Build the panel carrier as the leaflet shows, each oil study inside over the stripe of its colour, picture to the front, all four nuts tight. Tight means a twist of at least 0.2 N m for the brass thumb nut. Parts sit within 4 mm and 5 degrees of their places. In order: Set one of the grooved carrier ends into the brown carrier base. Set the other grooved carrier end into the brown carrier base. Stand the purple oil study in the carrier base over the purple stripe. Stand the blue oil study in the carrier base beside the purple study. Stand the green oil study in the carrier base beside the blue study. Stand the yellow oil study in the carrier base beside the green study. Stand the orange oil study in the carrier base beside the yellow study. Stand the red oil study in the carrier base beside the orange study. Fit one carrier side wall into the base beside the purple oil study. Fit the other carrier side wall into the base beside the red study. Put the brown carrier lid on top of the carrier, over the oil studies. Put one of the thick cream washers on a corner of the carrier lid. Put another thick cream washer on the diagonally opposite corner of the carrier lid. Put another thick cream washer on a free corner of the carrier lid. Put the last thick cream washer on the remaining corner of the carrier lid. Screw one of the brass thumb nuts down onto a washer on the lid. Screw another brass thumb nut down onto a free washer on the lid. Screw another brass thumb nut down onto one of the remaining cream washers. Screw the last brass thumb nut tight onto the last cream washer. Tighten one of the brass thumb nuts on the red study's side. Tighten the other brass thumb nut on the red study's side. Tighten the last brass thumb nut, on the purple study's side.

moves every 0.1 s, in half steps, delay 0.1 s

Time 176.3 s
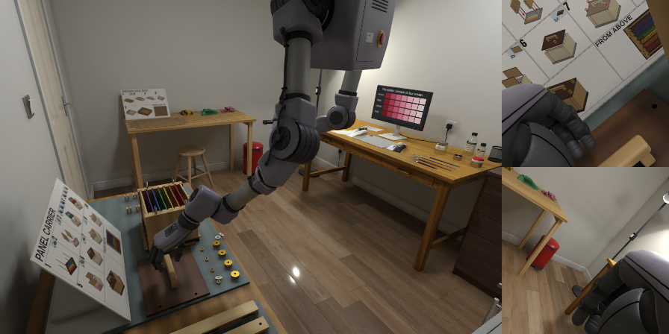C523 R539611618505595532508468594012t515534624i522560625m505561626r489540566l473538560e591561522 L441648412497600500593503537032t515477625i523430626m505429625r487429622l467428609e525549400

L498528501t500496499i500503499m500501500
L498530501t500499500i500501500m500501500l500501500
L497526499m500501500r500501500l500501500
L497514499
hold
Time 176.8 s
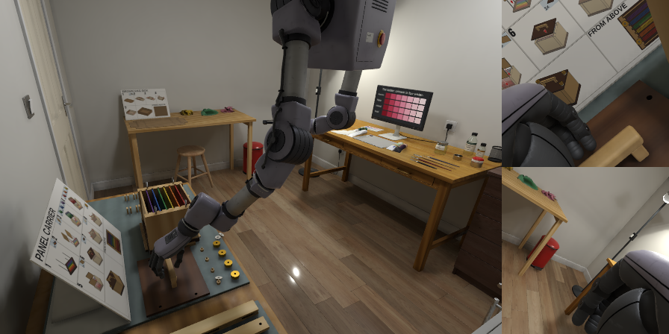C523 R539611618505595532508468594012t515534624i522560625m505561626r489540566l473538560e591561522 L440654412497600500593503537029t515475624i522431626m505431625r487431622l467430609e522552405

hold
Lt500498500i500503500m500502500r500502500l500502500
Lt500495500i499506500m500505500r500505500l501505500
Lt500495500
Lt500495500i499506500m500505500r500505500l501505500
Lt500495500i499506500m500505500r500505500l501505500
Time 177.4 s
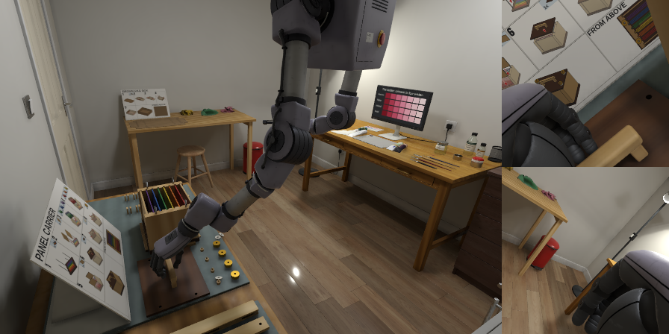C523 R539611618505595532508468594012t515534624i522560625m505561626r489540566l473538560e591561522 L440654412497600500593503537020t515471625i522436626m505436625r488435622l468434609e522552405

Lt500500499i499506500m500505500r500505500l501505500
L500500500t500501500i500502500m500505500r500505500l501505500
Li500501499m500505500r500505500l501505500
Lm500505500r500505500l501505500
Lt501486496i499510497m500503498r501506500l501505500
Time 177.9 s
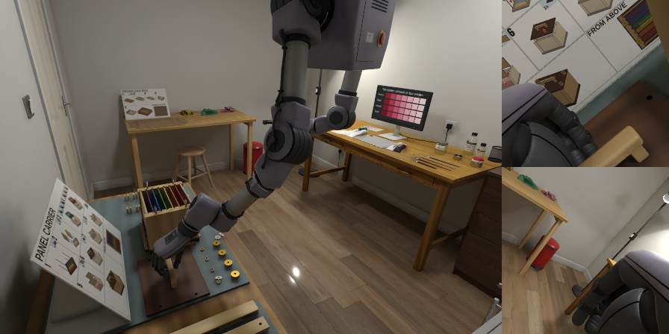C523 R539611618505595532508468594012t515534624i522560625m505561626r489540566l473538560e591561522 L440654412497600500593503537016t515472625i522440625m505442626r488443622l470443610e522552405

Lt503472490i499516495m500505497
Lt504462483i498520492m500508495r500505498
Lr501507497
L500496500i498521491m500509495l500502500
L500488500m500509496
L499466498
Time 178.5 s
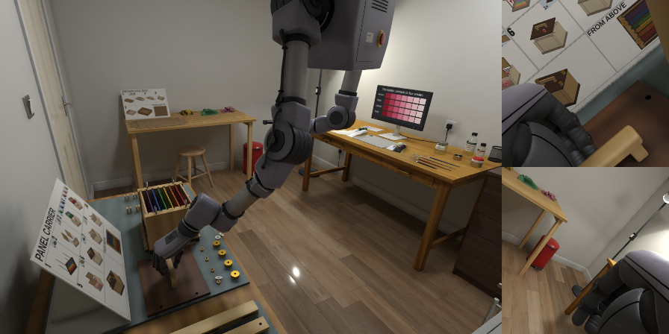C523 R539611618505595532508468594012t515534624i522560625m505561626r489540566l473538560e591562522 L440654413497600500593503537012t515469624i521442626m505443625r489445622l471447610e523552404

L499440498
L497414499
L497398499
L499390498
L500392500
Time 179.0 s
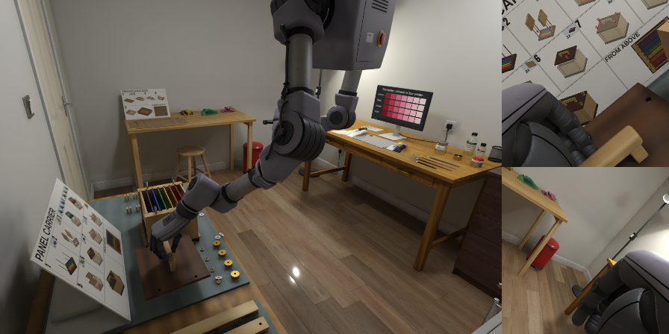C523 R539611618505595532508468594012t515534624i522560625m505561626r489540566l473538560e591561522 L440636412497600500593503537012t515469624i521442626m505443625r489445622l471448609e526543391

L498390508
L492398518
L485418543
L478442567
L473468588
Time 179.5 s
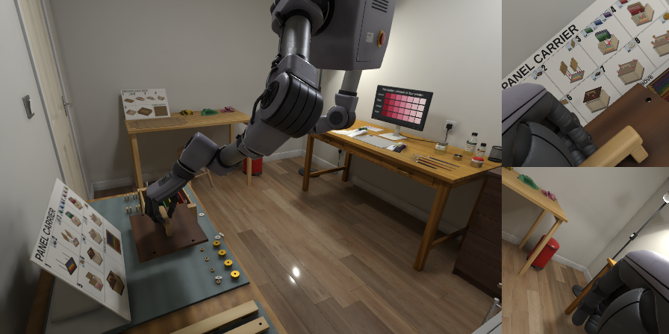C523 R539611618505595532508468594012t515534624i522560625m505561626r489540566l473538560e591561522 L439608417497600500593503537012t515469624i521442626m505443625r489445622l471448609e516524374

L470488602
L468498607
L469500604
L467498605
L469498604
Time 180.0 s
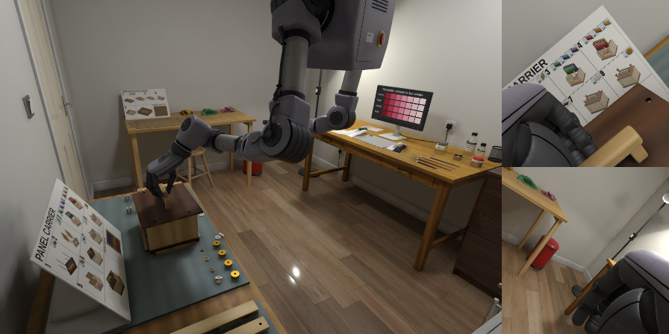C523 R539611618505595532508468594012t515534624i522560625m505561626r489540566l473538560e591561522 L431604444497600500593503537012t515469624i521442626m505443625r489445623l471448609e520550401

L470498602
L472498593
L478500572
L486500549
L494506522
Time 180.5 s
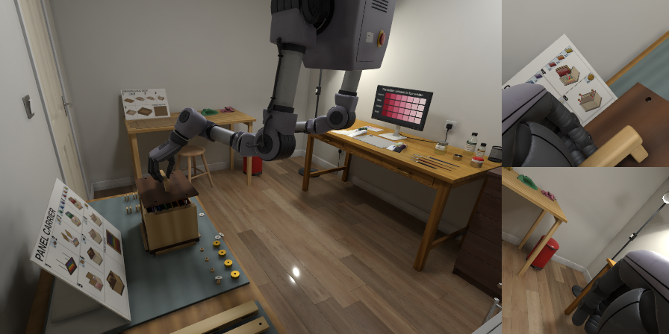C523 R539610618505595532508468594012t515534624i522560625m505561626r489540566l473538560e591561522 L423605471497600500593503537012t515469624i521442626m505443625r489445623l471448609e516561436

L497510506
L499510498t504465484i498522490r501508496
L499506498
L500502500
hold
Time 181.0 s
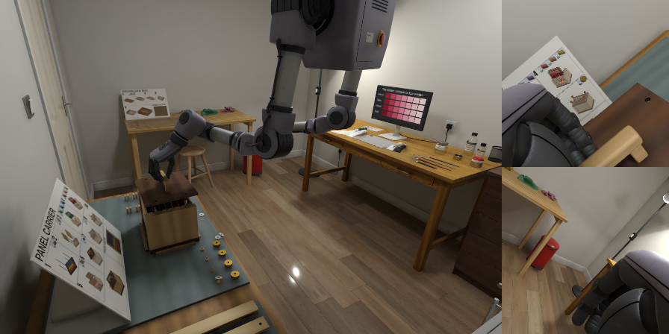C523 R539611618505595532508468594012t515534624i522560625m505561626r489540566l473538560e591561522 L423607472497600500593503537012t515469624i521442626m505443625r489445622l471448609e516561437

hold
hold
L499500498501502502500
L499504498503504505500
L499508498504504507500
L499510498
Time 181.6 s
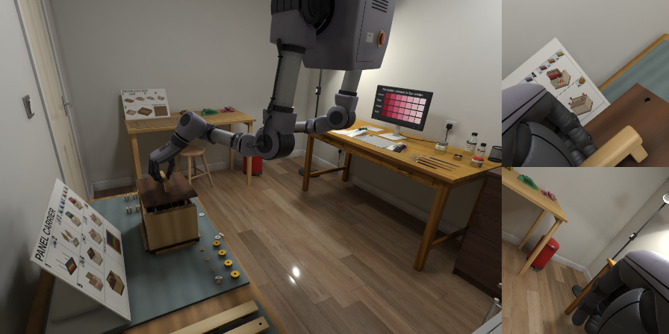C523 R539611618505595532508468594012t515534624i522560625m505561626r489540566l473538560e591561522 L422608472494600502593505535012t515469624i521442626m505443625r489445622l471448609e517561436

L499510498501502502500
L500508500
L500508500
L500510500
L500506500
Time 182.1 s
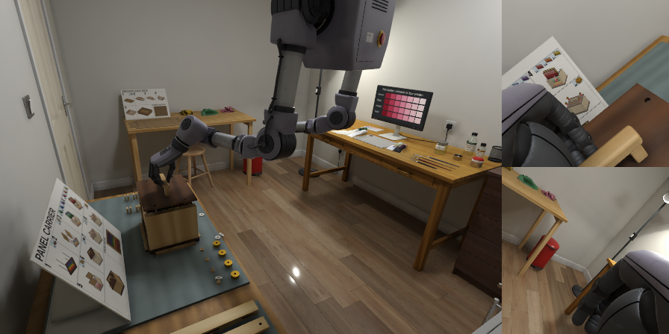C523 R539611618505595532508468594012t515534624i522560625m505561626r489540566l473538560e591561522 L422611472493600502594506534012t515469624i521442626m505443625r489445622l471448609e518561435

hold
hold
L500512500
L500522500
L500522500
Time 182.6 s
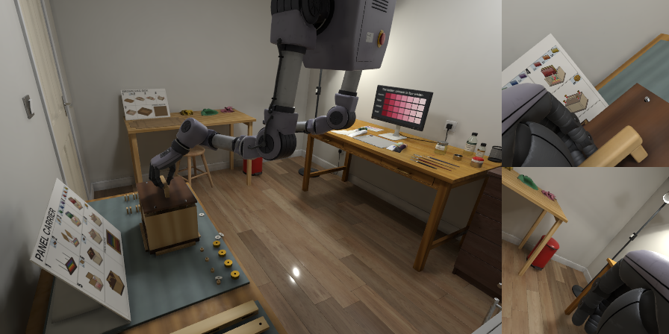C523 R539611618505595532508468594012t515534624i522560625m505561626r489540566l473538560e591561522 L422613472493600502594506534012t515469624i521442626m505443625r489445622l471448609e518561435

L500514500
L498506501
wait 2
Lt504465485i498523490m500508497r500507497
L500500500t502474491i499518493m500506498r500505498
Lt501490498i500506498m500502499r500502499
L502498499t500500499i500499500m500499500r500499500
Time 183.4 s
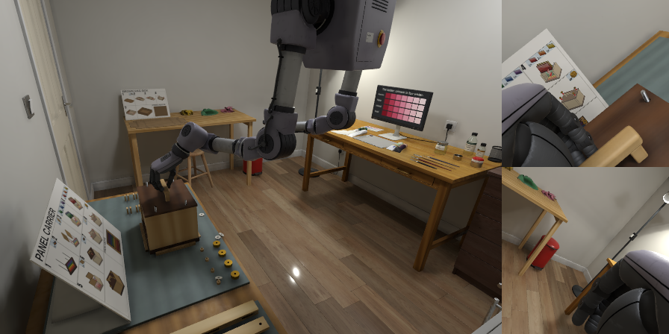C523 R539611618505595532508468594012t515534624i522560625m505561626r489540566l473538560e591561522 L422616472493600503594506534012t515470624i521442626m505443626r489445622l471448609e518561436

L502498499t500500499l500499500
L500494500i500499500m500499500r500499500l500498500
L500478500t500500499i500499500m500499500r500499500
L500464500t500502500i500497500m500497500r500497500l499496500
L500474500t500505500i501492499m500493499r499492500l498493500
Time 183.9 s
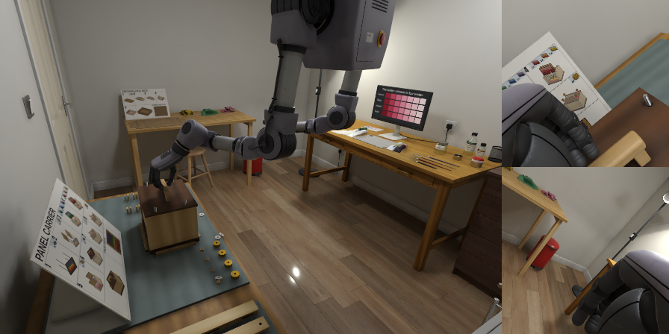C523 R539611618505595532508468594012t515534624i522560625m505561626r489540566l473538560e591561522 L423613472493600503594506534016t515472624i522440626m505441626r488443622l471446609e518561436

Lt500507500i501490499m500490499r499489499l498489500
L500498500t500505501m500491500l497486500
Lt500501500r499493500
Ll499495500
Lt500502501i501495502m500503498r500498500
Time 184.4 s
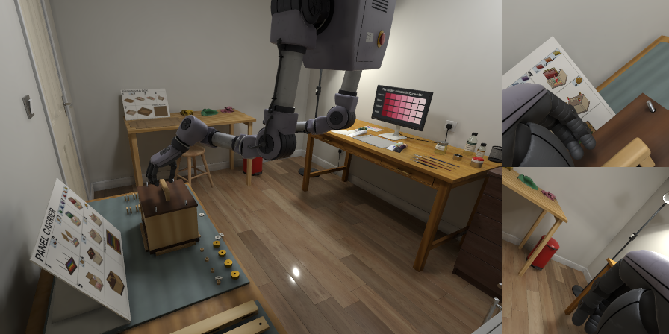C523 R539611618505595532508468594012t515534624i522560625m505561626r489540566l473538560e591561522 L422610472493600503594506534033t515478624i523429625m505430625r487430622l467430609e518561435

Lt499514502i501484502m500517486r501512493l501505499
Lt500525501i503473501m500524470r502524477l505523488
Lt501527499i503473498m500521456r502528458l506533469
Lt501522497i502482497m500511467r501517455l504524458
Lm500503482r500505472l501510465
